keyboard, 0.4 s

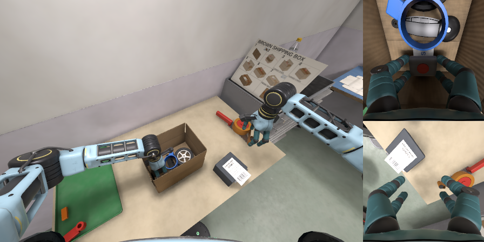R 307 489 333, 0 100 -1, 0 1 100, 69, tips 19 -43 131, 19 42 131, -19 43 131, -19 -43 131. L -118 672 257, 0 100 -1, 52 0 -86, 49, tips 19 31 130, 19 -34 131, -19 -33 131, -19 32 131. Base. Head 0 50. Camera 730, 0 76 65, 100 0 0

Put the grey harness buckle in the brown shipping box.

L> f2 s1 x15
